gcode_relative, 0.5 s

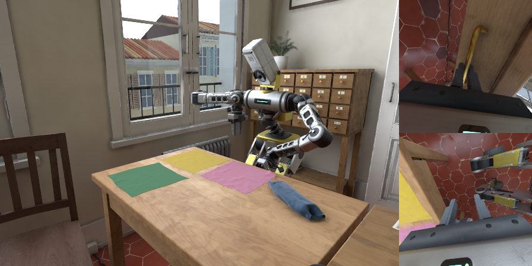R 256 -78 843, 0 0 -100, -100 0 0, 40. L 395 165 642, 81 0 -58, 58 0 81, 10. Base. Camera 1414 860 1210, -65 -72 -24, -74 67 -1

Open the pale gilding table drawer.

T2 G91 G1 X-9.1 Y-0.2 Z0.0 A0.0 B0.4 C0.0 S0.5
